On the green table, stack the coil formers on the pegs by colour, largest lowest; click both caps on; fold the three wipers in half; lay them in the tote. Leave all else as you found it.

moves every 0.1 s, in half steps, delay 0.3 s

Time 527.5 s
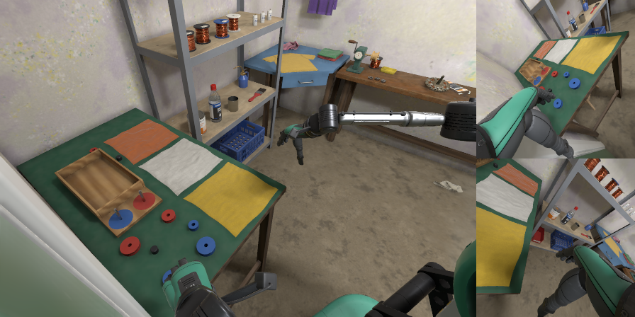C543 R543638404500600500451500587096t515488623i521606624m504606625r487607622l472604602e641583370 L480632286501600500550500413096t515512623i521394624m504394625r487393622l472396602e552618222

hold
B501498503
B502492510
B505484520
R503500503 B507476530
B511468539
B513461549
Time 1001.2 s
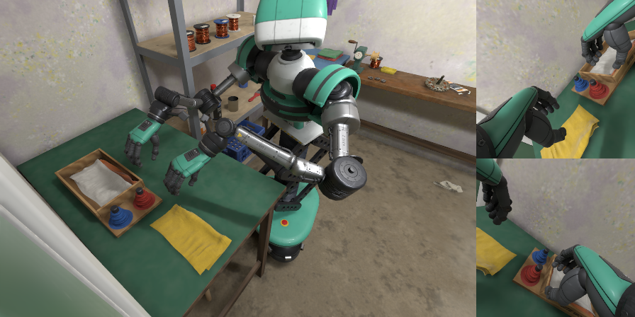C543 R423634389486597482442477422040t515519624i521574625m504574625r487575622l473577610e460636489 L457634363479597489585524547040t515480624i521426625m504426625r487425622l473423609e565614351

R553524461505490497500e495480481 L555524465505490494500
R553524461505490497500e503488477 L556526463504488493500
R550528461507490495500 L555526465504490493500
R546528460507492495500 L552528462504490493500
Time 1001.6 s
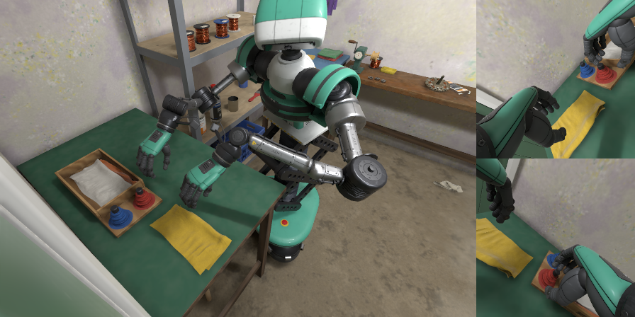C543 R433639382490598485447482417040t515519624i521574625m504574625r487575622l473577610e458633487 L468639356484598490582519554040t515480624i521426625m504426625r487425622l473423609e577613349

R534536458507494495500 L539536459506492492500
R523542457507494495500 L527544458506494492500
R515540463507494495500 L518540463506494492500
R510530472505496497500 L512530473505496494500
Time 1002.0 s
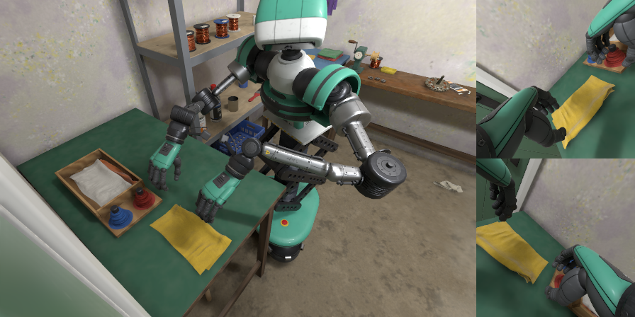C543 R444645374494599489451488413040t515519624i521574625m504574625r487575622l473577610e460631481 L479645348489599492579514560040t515480624i521426625m504426625r487425622l473423609e587611350

R506514487 L506514487
hold
hold
R500498500
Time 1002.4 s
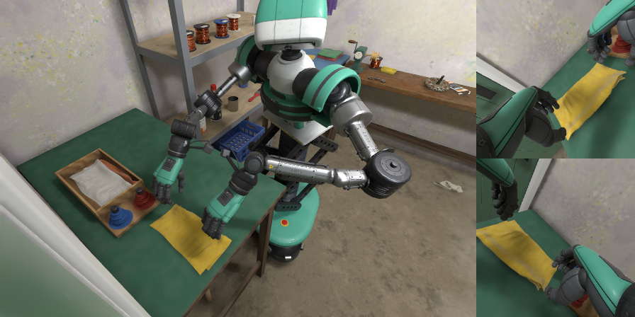C543 R446653367497600494454493411040t515519624i521574625m504575625r487575622l473577610e464630474 L483653341494600496577507563040t515480624i521426625m504426625r487425622l473423609e590611350

hold
hold
hold
hold
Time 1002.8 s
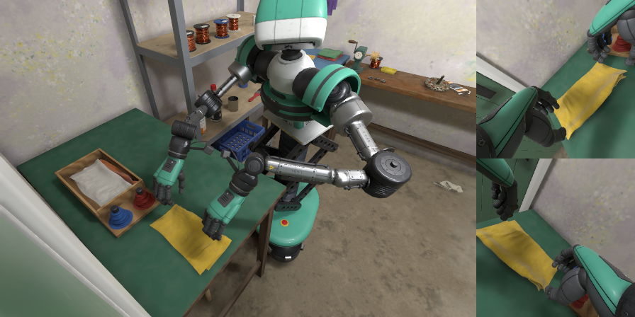C543 R447653367497600494454493411040t515519624i521574625m504575625r487575622l473577610e465630474 L483653341494600496577507563040t515480624i521426625m504426625r487425622l473423609e591611350

hold
R497500500
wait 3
R501506498 L498508499
R500516497503500500500 L497516497501500498500
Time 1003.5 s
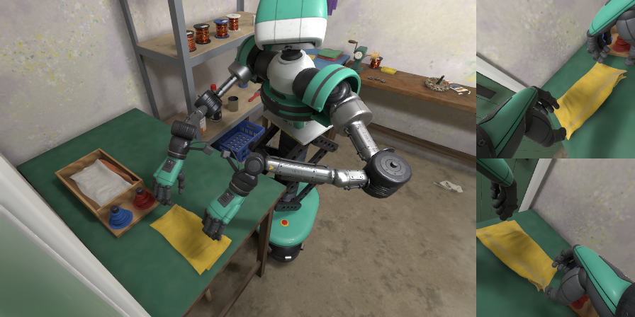C543 R446653366497600494454493411040t515519624i521574625m504575625r487575622l473577610e465630473 L483653341494600496577507563040t515480624i521426625m504426625r487425622l473423609e591611350

R499528494 L497528497
R499534492503500500500 L495536496501500498500
R499540492503500497500 L495540496501500498500
R499540492 L495540496501500496500
R499540494 L498540496e493506499
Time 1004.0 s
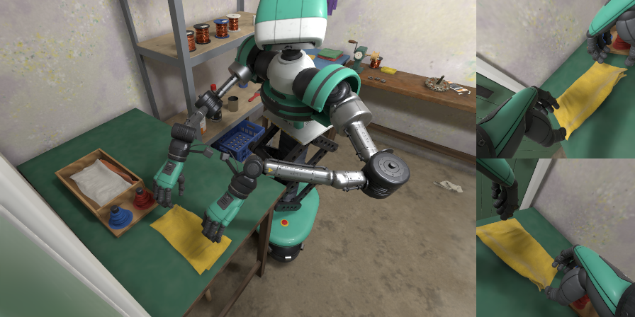C543 R446656366497600495454494411040t515519624i521574625m504575625r487575622l473577610e465630473 L482656341495600496577506563040t515480624i521426625m504426625r487425622l473423609e590612350

R500538497 L498538499
R500532500 L500530500
R500522500 L500522500
R502512501 L500512500
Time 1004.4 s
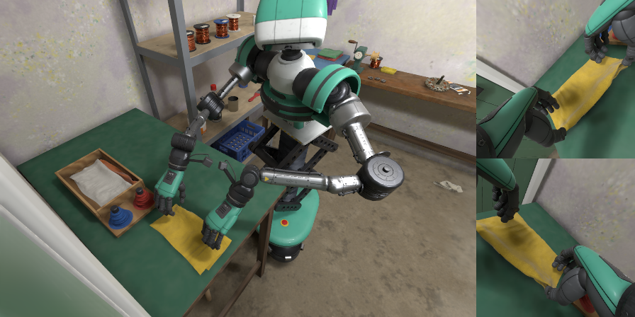C543 R446664364498600496454496411040t515519624i521574625m504575625r487575622l473577610e468632471 L482664340497600497577504563040t515480624i521426625m504426625r487425622l473423609e588614351

hold
hold
hold
R500502500 L500502500
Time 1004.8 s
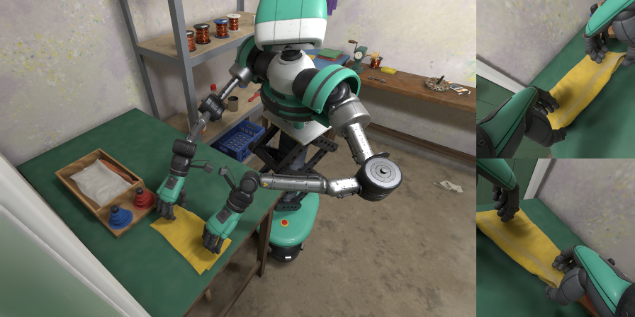C543 R446669364498600496454496411040t515519624i521574625m504575625r487575622l473577610e468634472 L482669340497600497577504563040t515480624i521426625m504426625r487425622l473423609e588615351

R500508500 L500508500
R500512500 L502512501
R500510500 L502510501
R500510503 L500508500
L498508499
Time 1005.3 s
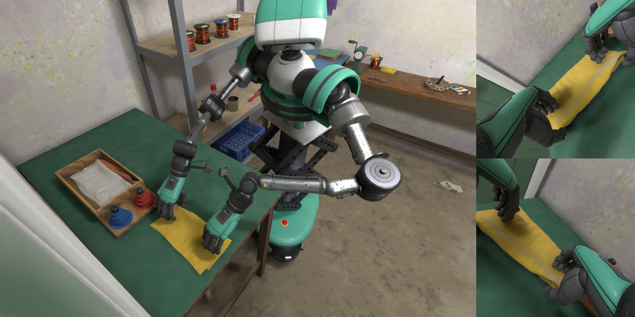C543 R446670364498600496454495411040t515519624i521574625m504574625r487575622l473577610e469634472 L482671340497600497577504563040t515480624i521426625m504426625r487425622l473423609e588616351

L498508499
L500510500
hold
R498508499502500501500
Rt501498501
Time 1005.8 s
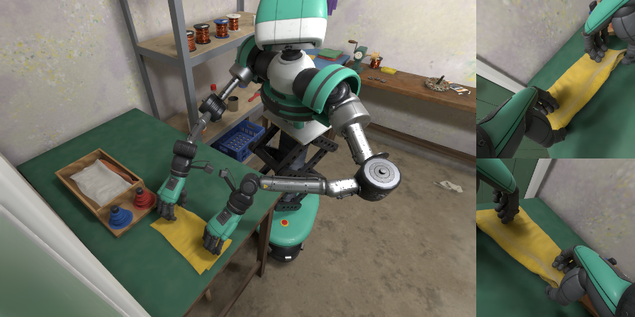C543 R446670364498600496454496411039t515520624i521574625m504575625r487575622l473577610e469634472 L482672340497600497577504563040t514481624i521426625m504426625r487425622l473423609e588616351

L501508498t501500501
Rt500502500i500499500m500499500r500495500l500496500 Lt501497500i500502500m500501500r500505500l500504500
R500510500t501511498i500495499m500497499r500494500l500494500 L500508497499500502500t501489498i500506499m500503499r500507500l500507500
R498510499497500500500t501518496i500491499m500495499 L498508499497500503500t502482496i499510498m501505499
R498510499496500502500t502521495i500491498m500495499 Lt502479495i499509498m501505499
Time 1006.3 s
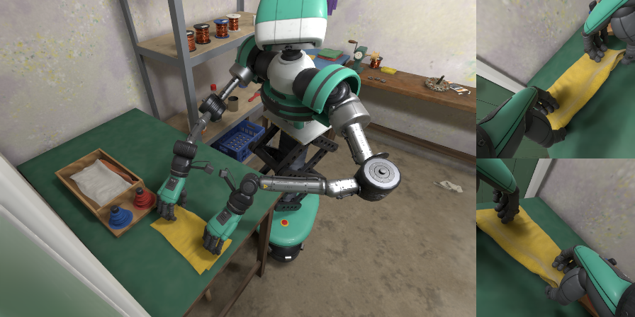C543 R446670364498600496454496411040t515520624i521574625m504575625r487575622l473577610e469634471 L482672340497600497577504563040t514480624i521426625m504426625r487425622l473423609e588616351

R497508497496502502500t502517496i500493499m500495500r500498500l500498500 L498506496497500503500t502484496i500507498m500505499r500503500l500503500
R497506500496502502500t501510498i500494499m500495500r500496500l500496500 L500502497497498503500t501491498i500506499m500505499r500504500l500504500
R499506502t500505499i500494499m500496500r500496500l500496500 L500504500497498503500m500504500r500504500l500504500
R499506502499500502500t500504499i500495499m500495499r500495500l500495500 L500504500497500503500t500496500i500504500m500504500r500504500l500504500
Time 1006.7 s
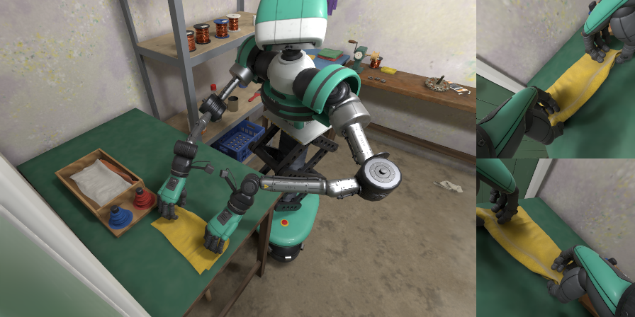C543 R446671364498600495454495411020t516534622i521566624m504570624r487569622l473571610e469635472 L482672340496600496577505563018t516466621i520435624m504430624r487432622l473430610e588616351

R499508502t500504499i500496499m500495499r500496500l500496500 L500506500t500496499i500504499m500504500r500503500l500503500
R499508502500500500500i500496500r500497500l500496500 Lt500495499i500505500m500504500r500503500l500504500
Rr500498500 Lt499497500i500503500r500503500
Rt500502500i500497500m500497500r500498500 L500508500t499499500i500502500r500503500l500503500
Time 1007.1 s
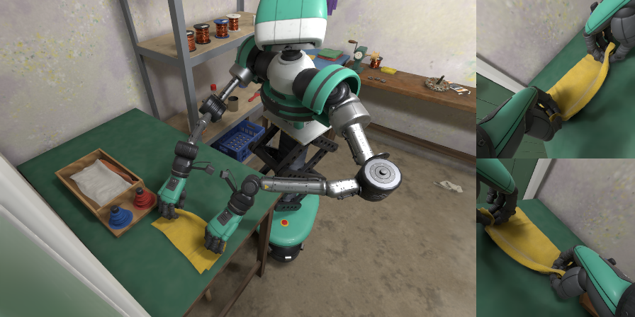C543 R446671363496600492454491412004t517544619i521560623m504565623r487564622l472566610e469636473 L481673340493600494577509563004t517458620i521441623m504436624r487437622l472435610e589617351

Rt499499501i500498500r500498500l500498500 Lt499502501i500501500r500503500l500503500
Rt499497502i499500500m500498501r500498500 Lt499504502i500499501r500503500
Rt499495502i500501501r500498500l500498500 Lt499506502i500498501m500501501
Rt499495502m500499501r500498500 Lt499506502
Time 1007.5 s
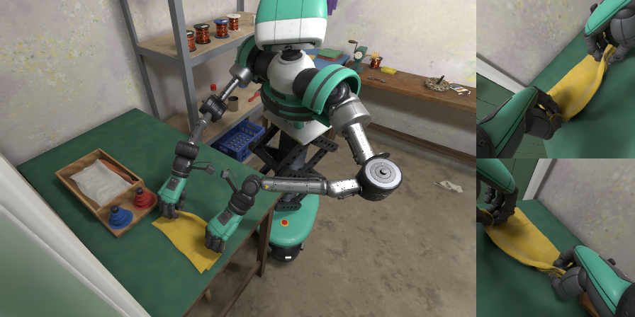C543 R446671363496600492454491412003t517543620i521559624m504563624r487561622l472563610e469636473 L481672340493600494577509563003t517458621i521442624m504438624r487440622l472439610e589617351

Rt499495502l500498500 Lt499506502r500501500l500501500
Ri500502501r500499500 Lt499506502
Rt499495501m500499500r500499500 Li500497501
Rt500496501i500501500m500498500r500499500 Lt499505502i500498501
Rt500501500i500499500m500497500r500499500l500499500 L503508500t499501501i500501500m500501500
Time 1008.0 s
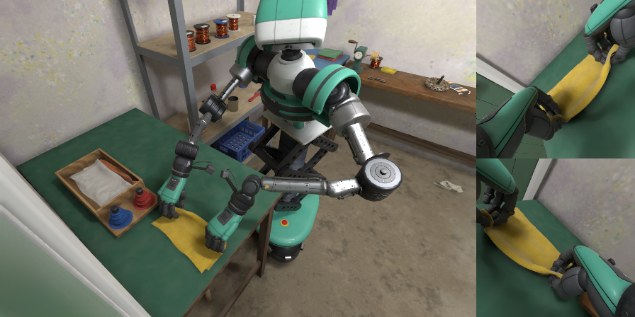C543 R446671363496600492454491412006t516540622i521559625m504563625r487558622l472559610e469636473 L481672340493600494577509563005t516460622i521442624m504439625r487443622l472441610e589617351

Rt500505499i500496499m500496499 Lt500496499i500504499m500502499
R500508503t501507498 Lt500495499m500503500r500501500l500501500
Rt501507498i500496499m500496499r500499500 L500506500t500495498i500504499m500503499
Rt501508497i500495498m500496499l500499500 L500506500t500492497i500505498m500504499
Rt501509497i500494498m500496499r500499500 Lt500491497i500506498r500502500l500501500
Rm500496499
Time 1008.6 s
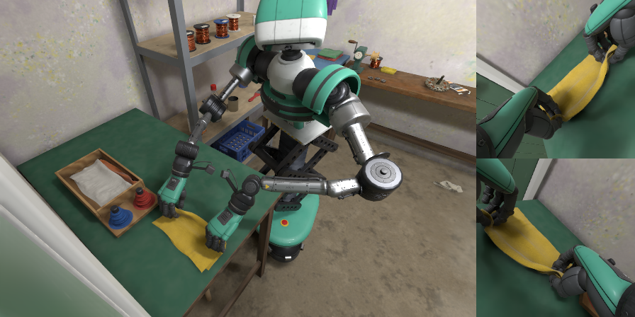C543 R446671363496600492454491412002t516542622i521558624m504560624r487556622l472558610e469636473 L481672340493600494577509563002t516459622i521443624m504440625r487444622l472442610e589616351

Rr500499500
Rm500495499 Lm500503499l500501500
Rl500499500 Lt500491496
Ri499493498 Li500507498
Rt501509496r500499500
Lt500491497
Rt501510496 Lm500503499
Lm500504499r500501500
Lt500490496i499507498l501501500
L501506498
R497504503 L501502498r500501499
R496498502 L500496497
R494490501500500500500 L498488496500500500500
R496482499m500496499 L497478497499500502500t501490496r500501500
